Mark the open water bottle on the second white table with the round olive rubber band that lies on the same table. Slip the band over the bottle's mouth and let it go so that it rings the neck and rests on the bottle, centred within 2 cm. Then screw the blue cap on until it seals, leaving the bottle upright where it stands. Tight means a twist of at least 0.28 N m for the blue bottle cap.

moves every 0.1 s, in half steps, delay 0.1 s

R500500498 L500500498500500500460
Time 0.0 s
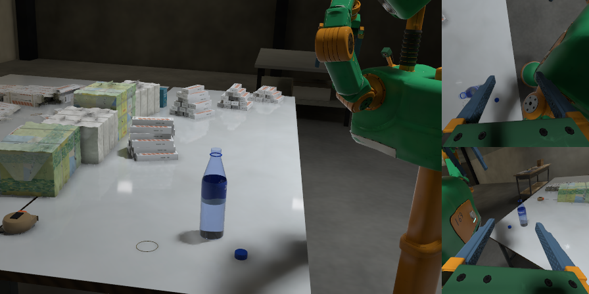C518 R614571627419521445452529583080e685596635 L581546570507591541598501482080e564526509

L491500509500496500460
L476500522502488500460
R502500500 L457502536502478500460
L438506546504470500472
L424514547504466500500
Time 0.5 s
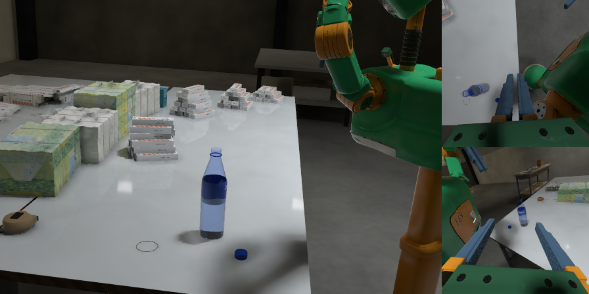C518 R614571627419521446452529583080e685596635 L574547576502591542600500493000e564524511

L413522540504464502500
L408530529506464501500
L405536517506462503500
L404544505504464504500
L407548497504466504500
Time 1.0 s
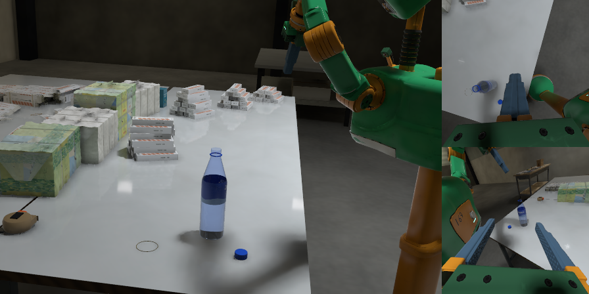C518 R614571627419521446452529583080e685596635 L549555585489589543597499526000e559525514

L411552490504466504500
L414556484502466504500
L418560478503468506500
L419560473503470506500
L421562471500472504500
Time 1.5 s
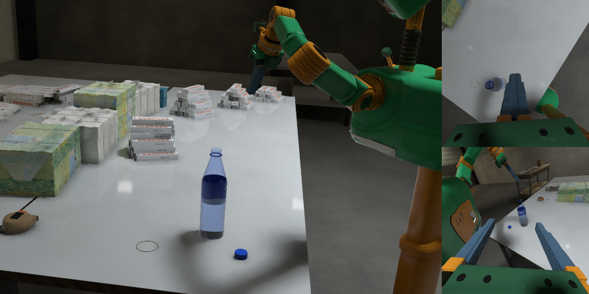C518 R614571627419521445452529583080e685596635 L525570581476588541585499553000e552537512

L425564469500472504500
L429566466501474506500
L432568460501474506500
L433568454500474504500
L435568454500474504500
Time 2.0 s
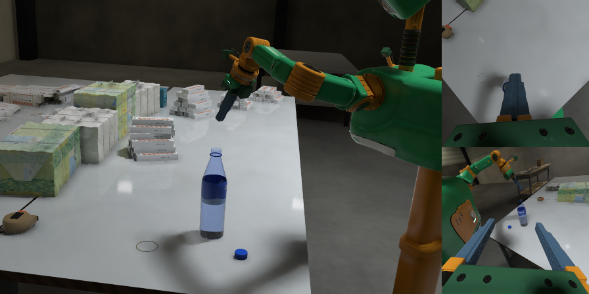C518 R614571627419521445452529583080e685596635 L504588572465586536569498572000e551547508

L437570454500476504500
L439570451498476504500
L443572451498476504500
L445572451501476506500
L447572449501476506500
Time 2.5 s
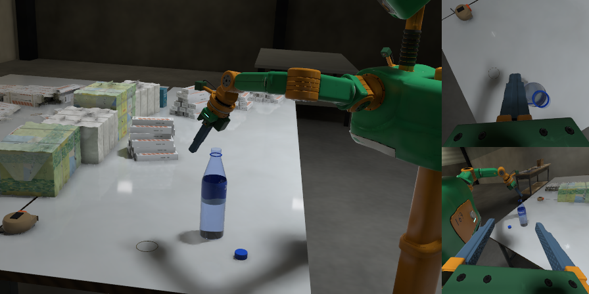C518 R613571627419521446452529583080e685596635 L486608560456586528552499586000e550548509

L451574448500476504500
L453578448500478504500
L455578448498478504500
L459574450498478504500
L466572453498480504500
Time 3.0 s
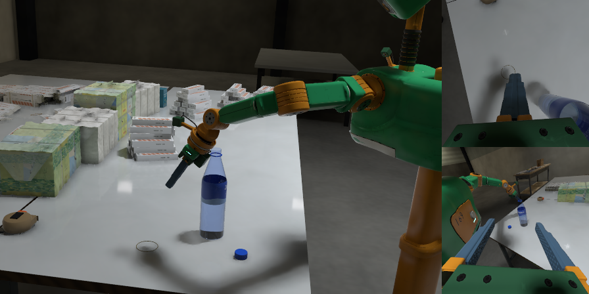C518 R613571627419521446452529583080e685596635 L473629546449584519533499594000e545557513

L474558460498482504500
L483542469500486504500
L490524483500492502500
L497510492
hold
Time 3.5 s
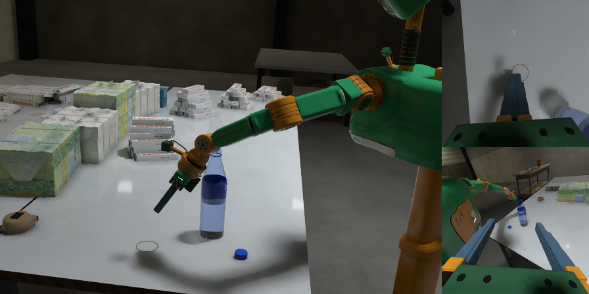C518 R613571627419521446452529583080e685596635 L467642538446583513522499598000e543568518

hold
hold
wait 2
L504498500
hold
hold
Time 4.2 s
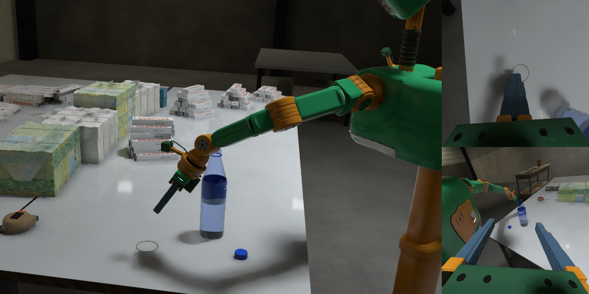C518 R613571627419521445452529583080e685596635 L467642538446583512521499598000e543568519

hold
R502506500 L502502500
R502518500e500518500 L502516500e500516500
R504532500e500534502 L502532500e500532500
R504546500e500544500 L502544500e500544502
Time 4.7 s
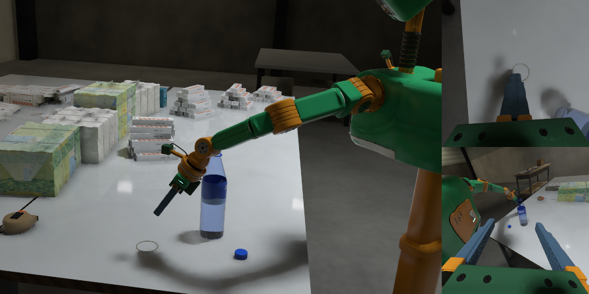C518 R613574627419521445452529583080e685597634 L467645538446583512521499598000e542569519

R504554500e499548494 L502552500e500550504
R504550500e500546496 L504548500e500548502
R504542500e500540500 L504540500e500542500
R504538500e500538502 L502536500e500540500
R502538500e500538504 L502536500e500540500
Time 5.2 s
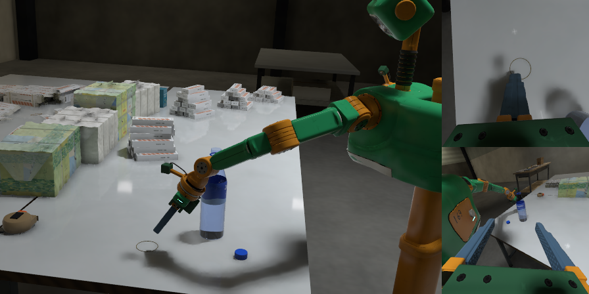C518 R614587627419521445452529583080e685610633 L467658538446583512521499598000e542582519

R502530500e499534508 L502530500e502534496
R504514500e499520508 L502514500e502518496
hold
hold
hold
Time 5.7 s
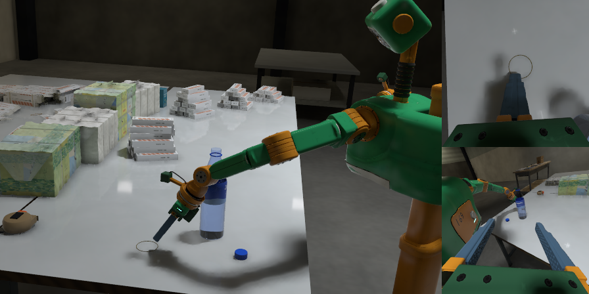C518 R614591627419521445452529583080e685617635 L467663538446583512521499598000e542589519

R502502500
hold
L493506507501500506500
L479514516503500514500
L477522516503498514500
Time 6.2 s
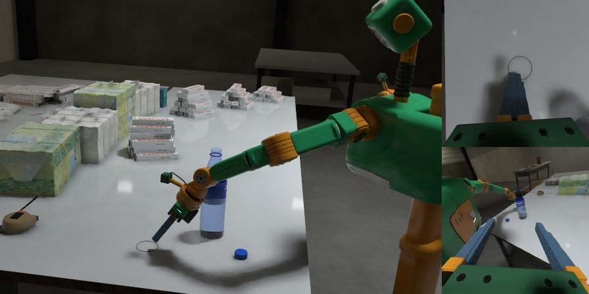C518 R613592627419521445452529583080e685617635 L465664539443581513521499598000e542589519

L481528512503498512500
L489528509503500508500
L496524504
L500514500500500502500
hold
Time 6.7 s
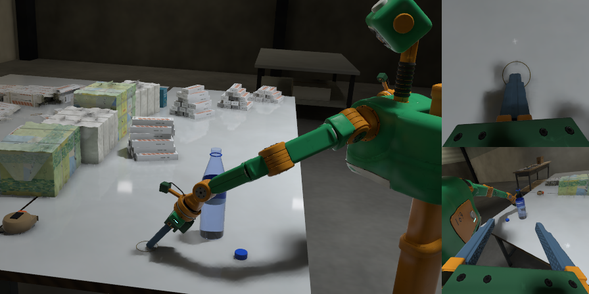C518 R614592627419521445452529583080e685617635 L461670541437577514520499598000e542598526

hold
hold
L515506491497500492500
L532506481497500486500
L553506469494498478500
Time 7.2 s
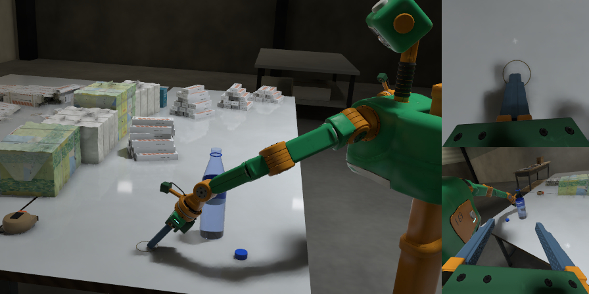C518 R613592628419521445452529583080e685617635 L463670541439578514520499598000e542598525

L573506459491498471500
L582506454493498467500
L584506452493498469500
L580506456493500470500
L573506463495500472500
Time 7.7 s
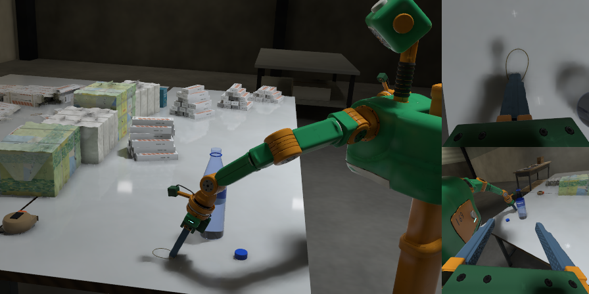C518 R614592627419521445452529583080e685617634 L480671531460591508519499598000e544587516

L560506470496500478500
L546502476497500484500
L525490490497500488500
L507474507497500488524
R502500500 L489470531497500488500
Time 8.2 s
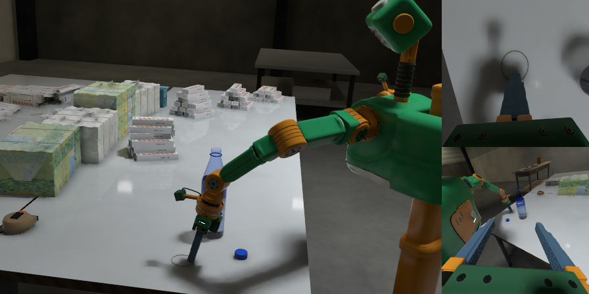C518 R614592627419521445452529583080e685617635 L491669526475597505519499598000e545581513

L480474546497500488500
L482484542499500490500
L487492531499500494500
L494498517
hold
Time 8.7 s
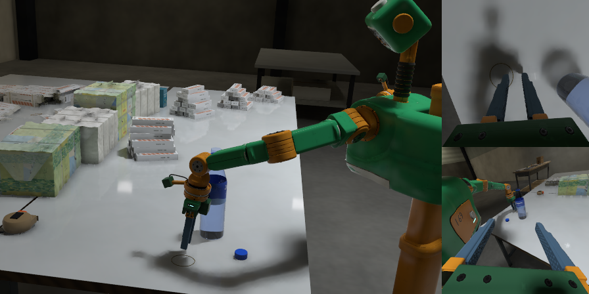C518 R613592627419521446452529583080e685617635 L487665536485599504519499598024e542588519

hold
hold
L495508494
L491518491
L491524493
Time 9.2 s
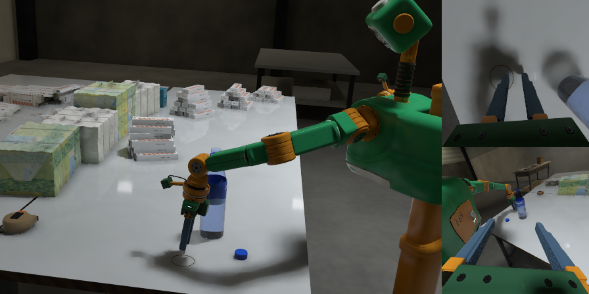C518 R614592627419521445452529583080e685617635 L485666535484599504519499598024e542589521

L495522494
L500518496
L502514500
L502508500
hold
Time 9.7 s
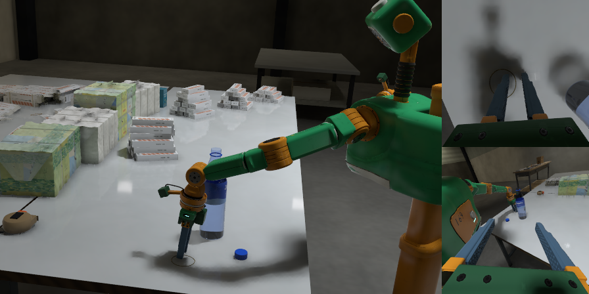C518 R614592627419521445452529583080e685617635 L484672534484599504518499598024e541594524

hold
L502502500500500500476
hold
hold
hold
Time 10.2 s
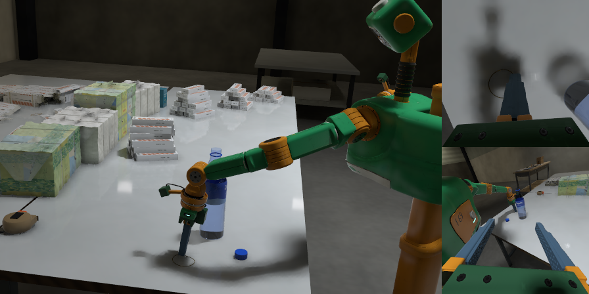C518 R614592628419521445452529583080e685617635 L484672534484599504518499598000e541594525

hold
L500502496
hold
hold
hold
L500484498500504502500
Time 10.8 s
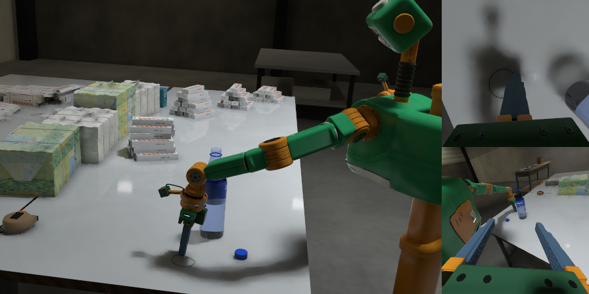C518 R614592627419521445452529583080e685617635 L484672534484599504518499598000e541594525

L500464498500506502500
L502442500500508504500
L504426504503510506500
L509414507503514508500
L509406509503516508500
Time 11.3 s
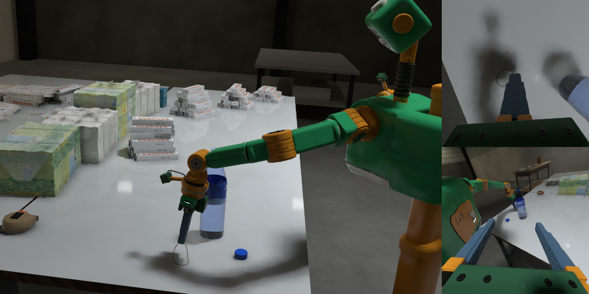C518 R613592627419521445452529583080e685617635 L484660534481598506525499597000e542586518

L509402513505514506500
L510402517505514506500
L514404521505516506500
L516404523505516508500
L517406527505516508500
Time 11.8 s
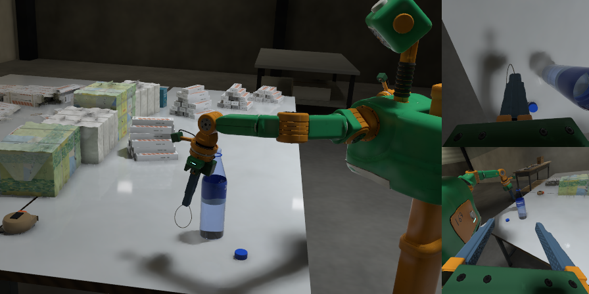C518 R613592627419521445452529583080e685617635 L486633539475596511539500592000e548572511

L519406530507518505500
L521408534507518505500
L523414536507518507500e498502502
L526426538507518507500
L523440536507516507500
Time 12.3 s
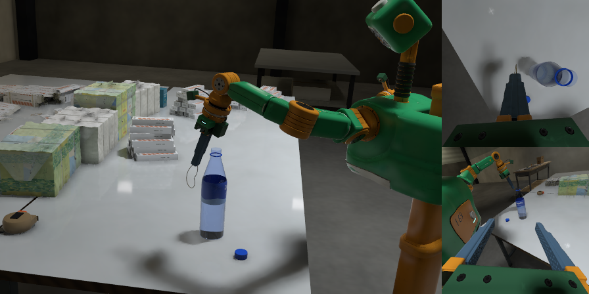C518 R613592627419521445452529583080e685617635 L492608547470594519553499585000e550568509

L519458528507514505500
L514476521504512504500
L509488511
L504496504502502500500
hold
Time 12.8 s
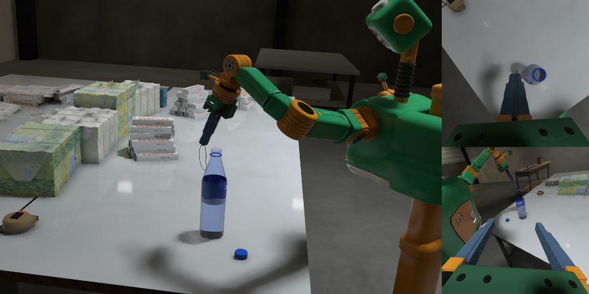C518 R613592627419521445452529583080e685617635 L496598554468591526562500578000e549569510

hold
hold
hold
hold
hold
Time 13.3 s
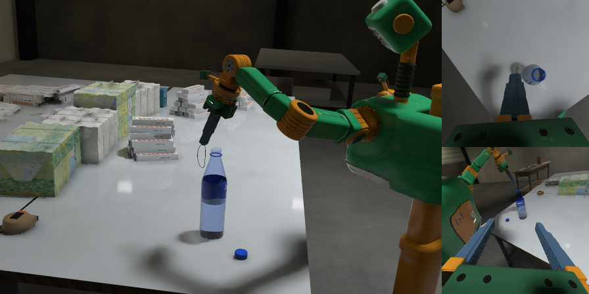C518 R613592627419521445452529583080e685617635 L496598554469591526563499578000e549569510

hold
hold
hold
hold
hold
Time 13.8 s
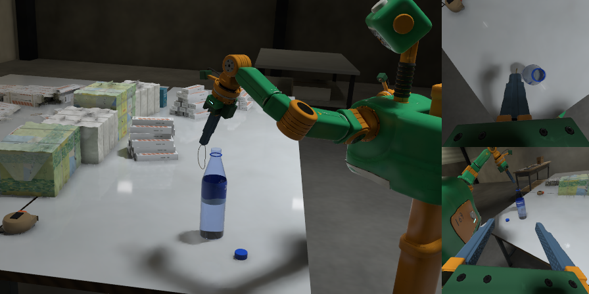C518 R613592627419521445452529583080e685617635 L496598554469591526563499578000e549569510

hold
hold
hold
hold
hold
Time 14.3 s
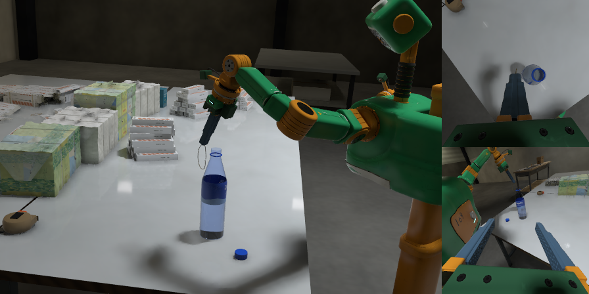C518 R613592627419521445452529583080e685617635 L496598554469591526563499578000e549569510

hold
hold
hold
hold
L515500515
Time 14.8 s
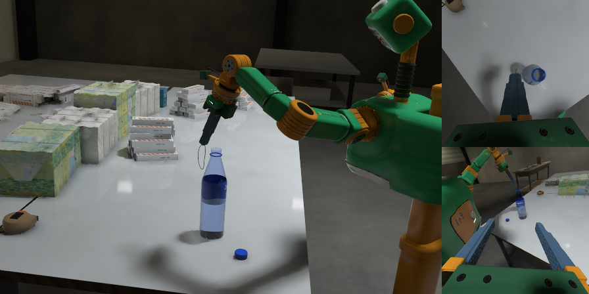C518 R613592627419521445452529583080e685617635 L496598554469591526563499578000e549569510

L527500530
L532498537
L534500539
L536502539502500500500
L536506539
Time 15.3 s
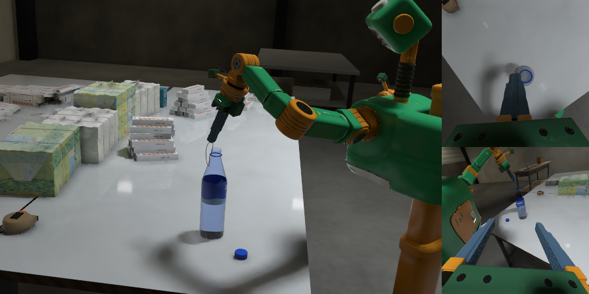C518 R613592627419521445452529583080e685617635 L502598561468591526562500578000e548568511

L534514537
L531520533
L522526524
L515528515
L509518507
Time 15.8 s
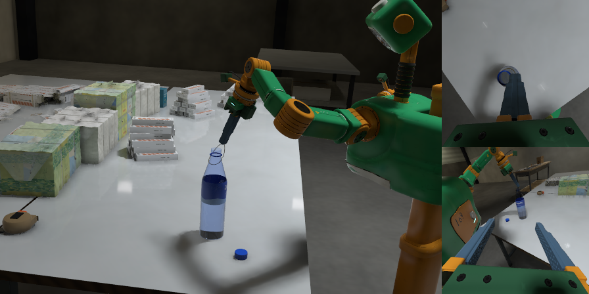C518 R614592627419521445452529583080e685617635 L509603570468591526562499578000e547569512

L504506502e498510498
hold
hold
hold
L506500503500500500510
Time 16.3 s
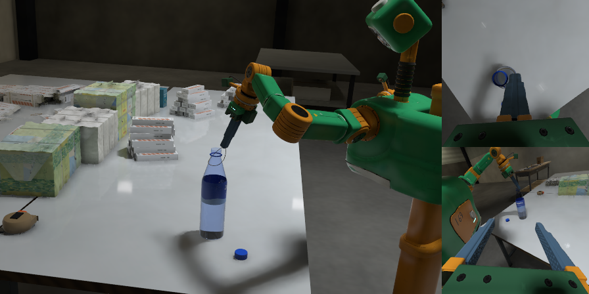C518 R613592627419521445452529583080e685617634 L510606571469591527562498578000e547571512

L509500507500500500514e498500502
hold
hold
hold
hold
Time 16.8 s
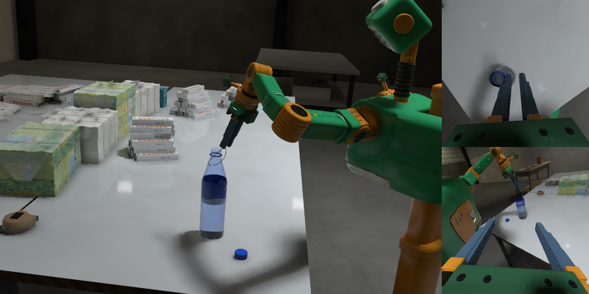C518 R614592627419521445452529583080e685617635 L511606572469591527562498578014e547571512

hold
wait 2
L516514497500500502500
L525528490
L527522467
L521510448
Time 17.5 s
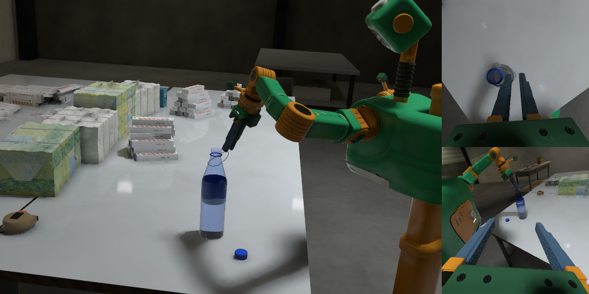C518 R613592627419521445452529583080e685617635 L513609572468591527562499578014e549569509

L504502437
L484502435
L463502443
L448502457498500498500
L439500473
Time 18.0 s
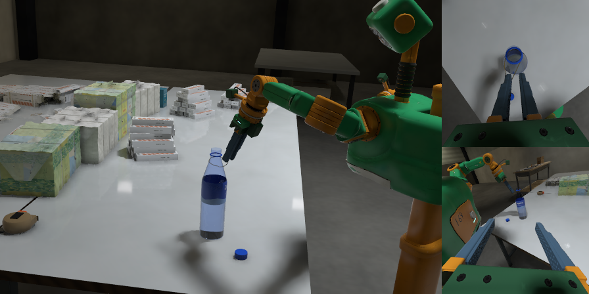C518 R614592627419521445452529583080e685617635 L511610556468591528562498578014e562563501

L439500488
L450500501
L467500509
L483498508
L496498504
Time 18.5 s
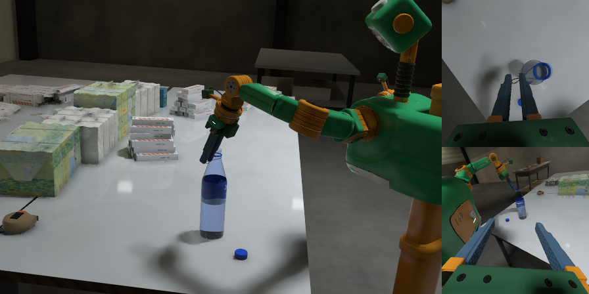C518 R613592627419521446452529583080e685617635 L497610554469591527562498578014e554567505

hold
hold
L502500500500500500493
L502500500500500500493
hold
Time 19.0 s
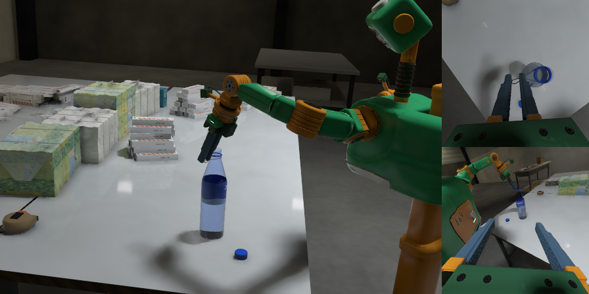C518 R614592627419521445452529583080e685617635 L496610554468591527562498578006e553567506

L502498498500500500495
hold
L504500500
L504500500500500502514
L502500500
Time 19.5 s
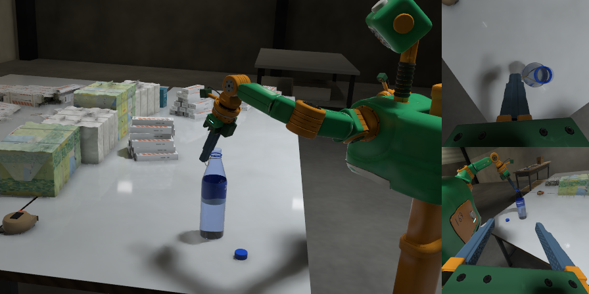C518 R613592627419521445452529583080e685617635 L496610554468591527562498578000e553567506

L502498500500500500500
hold
hold
hold
hold
L500496496500500500486
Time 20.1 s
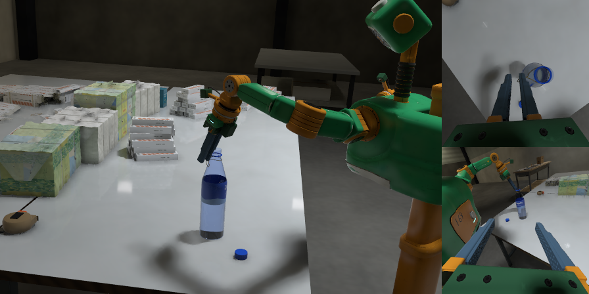C518 R613592627419521445452529583080e685617635 L496610554468591527562499578014e553567506

L497494492
hold
L500498498500500500514
hold
hold
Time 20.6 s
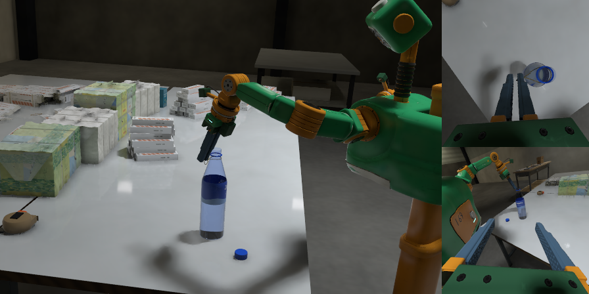C518 R613592627419521445452529583080e685617635 L495610553469591527562498578014e553567506

hold
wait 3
L504480502
L506460503e491508507
L509458507
L509462507
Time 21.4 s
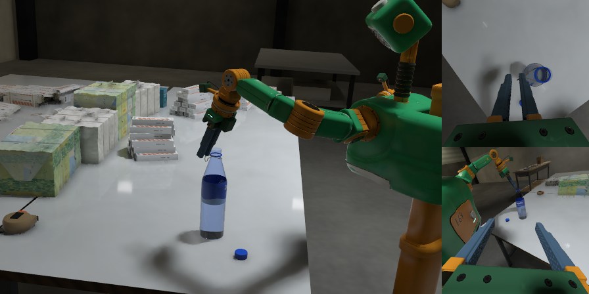C518 R613592627419521445452529583080e685617635 L496605554469591527562498578014e552568507

L509468507
L507474505
L504484504
hold
hold
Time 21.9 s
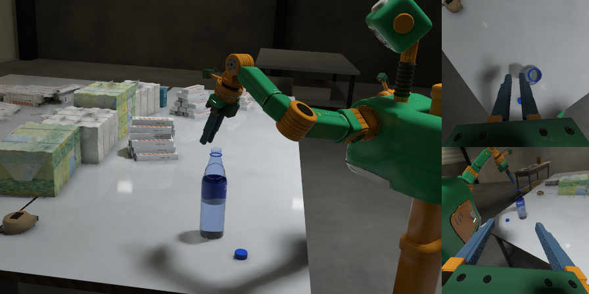C518 R613592627419521445452529583080e685617635 L497598555469591527562499578014e549569510

hold
L506502495500494500500
L509504491498486496500
L511506487495478494500
L512512483493472493500
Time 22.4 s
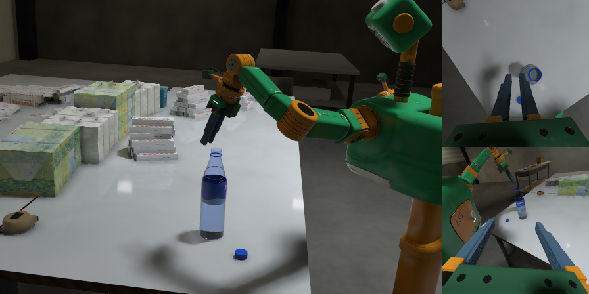C518 R613592627419521445452529583080e685617635 L498598555468592525558498581014e549569510

L516516480493468491500
L518518480495468488540
L520522480495468488500
L522526482497468488500
L524528482497468488500
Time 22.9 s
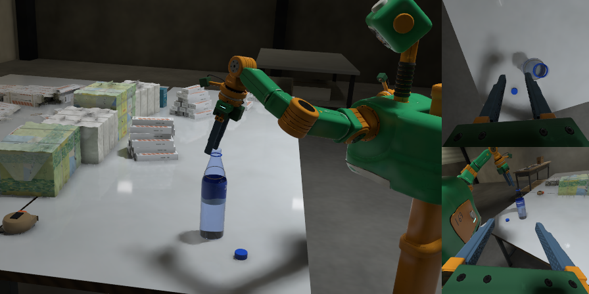C518 R613592627419521445452529583080e685617635 L501603550472595511532499595048e550567510

L524532482497468488500
L527538483497466488500
L529542483499466488500
L531546483499468488500
L533552483501468488500
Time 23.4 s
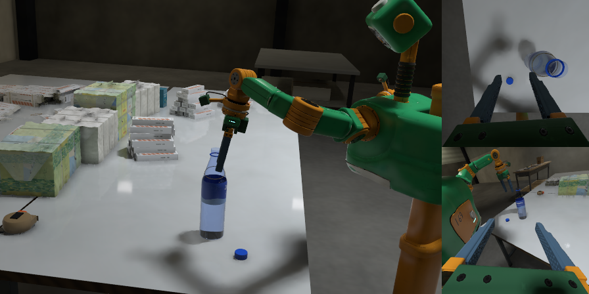C518 R613592627419521445452529583080e685617635 L508613545481598502501499600054e552566508

L535560485501468488500
L537568485501468488500
L539578484503468488500
L541584484503470490500
L541586484503474492500
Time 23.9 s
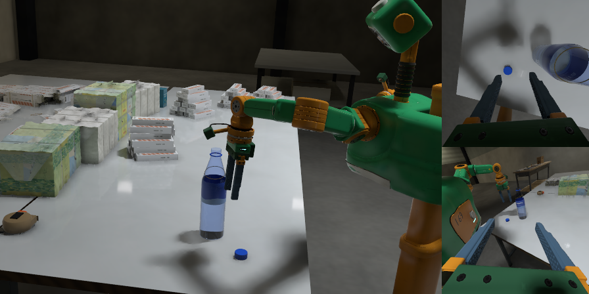C518 R613592627419521445452529583080e685617635 L517631541493600499469499595054e555564505

L539586486503478492500
L535584487501482494500
L529576487502488496500
L521558492502492498500
L514538495
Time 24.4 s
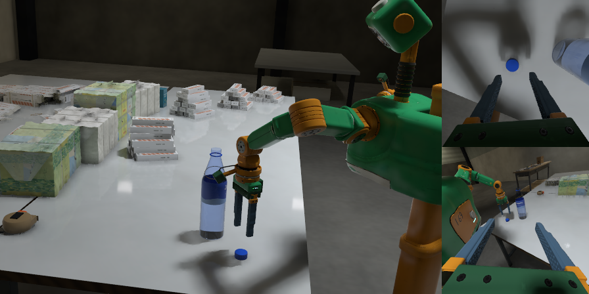C518 R613592627419521445452529583080e685617635 L526655538500600501451499587054e553567506

L508518495
hold
L502498500500500500500
L502498500
L500502500
